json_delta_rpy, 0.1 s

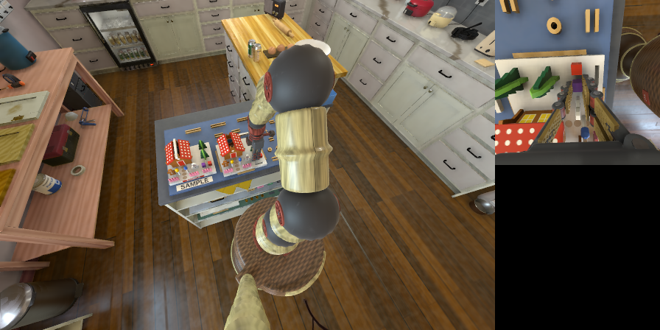R 398 -197 59, 0 0 -100, -94 35 1, 18. Base. Camera 24 149 837, 39 -31 -87, -62 -79 0

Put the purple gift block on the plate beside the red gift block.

{"arm": {"position": {"x": 0.4, "y": -0.2, "z": 3.7}, "grip": 0.23}}
